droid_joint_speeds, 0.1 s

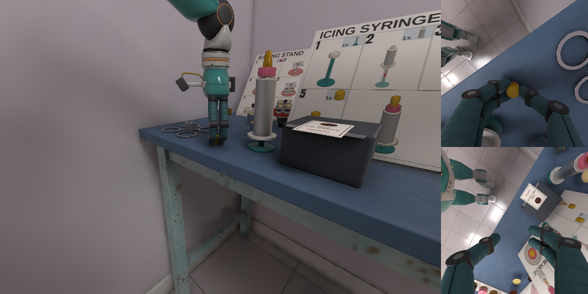R joints 133 68 -66 111 121 -105 72, 404 -136 268, 0 0 -100, 99 11 0, 46, tips 0 -32 146, 12 31 147, -12 31 147. L joints 138 45 -127 82 -53 58 69, 578 131 18, -1 1 -100, 91 42 0, 10, tips 0 14 145, 12 -14 146, -12 -12 146. Torso joints 389. Base. Camera 187 22 135, 92 23 -33, 24 -97 0

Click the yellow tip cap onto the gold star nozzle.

[0.00, 0.00, 0.00, 0.00, 0.00, 0.00, 0.00, 0.63, 0.000, 0.000, 0.000, 0.000, 0.000, 0.000, 0.000, 0.000, 0.000, 0.00, 0.00, 0.00, 0.00, 0.00, 0.00, 0.00, 1.00, 0.000, 0.034, 0.022, 0.000, -0.023, 0.013, 0.000, -0.025, 0.011, 0.000, 0.000, 0.000, 0.00]
